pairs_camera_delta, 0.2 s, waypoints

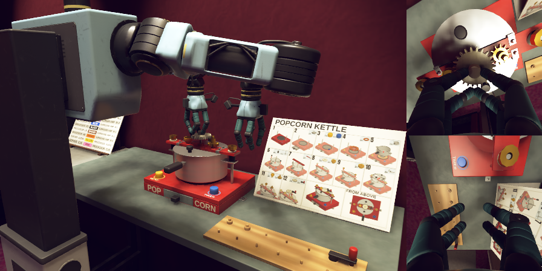R 144 23 917, 1 97 24, 58 -20 79, 30, tips 19 -23 131, 19 22 131, -19 23 131, -19 -23 131. L -25 -16 1087, 1 97 25, 51 21 -83, 16, tips 18 16 130, 19 -16 130, -19 -6 126, -19 6 126. Base. Camera 1301, -1 -97 -25

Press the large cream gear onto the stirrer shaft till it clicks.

R: rotation rx=+0.0 ry=+0.0 rz=-0.1 grip=+1 thumb thumb_x=+0 thumb_y=+0 thumb_z=+0 index index_x=+0 index_y=+0 index_z=+1 middle middle_x=+0 middle_y=+0 middle_z=+0 ring ring_x=+0 ring_y=+0 ring_z=-1 | L: position x=+0 y=+6 z=+2 rotation rx=+0.0 ry=-0.2 rz=-0.1 grip=-15 thumb thumb_x=+0 thumb_y=-13 thumb_z=-5 index index_x=+0 index_y=+20 index_z=-9 middle middle_x=+0 middle_y=+9 middle_z=-4 ring ring_x=+0 ring_y=-9 ring_z=-4 | base forward=+0 left=+0 turn_left=+0.0
